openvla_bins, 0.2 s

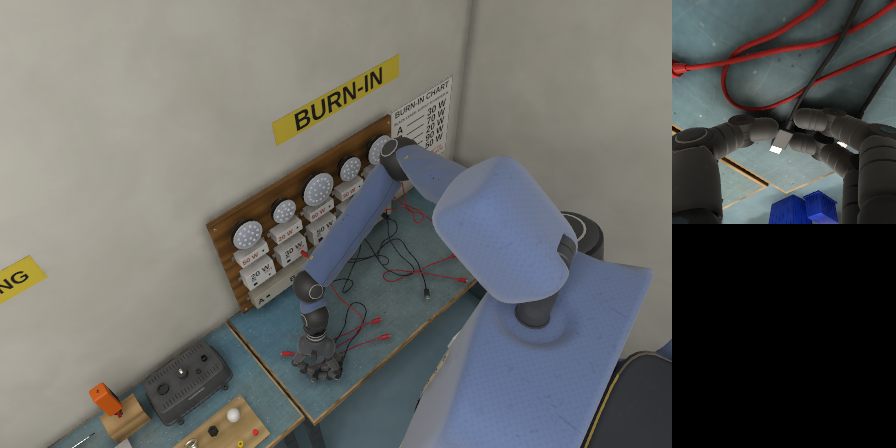R -58 464 1520, 0 80 61, 99 8 -10, 12, tips 0 -17 158, 15 19 156, -15 16 160. Base. Camera 1424, -8 -68 -73

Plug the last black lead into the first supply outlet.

128 125 127 128 128 128 0 128 134 125 128 123 126 128 123 126 128 128 128
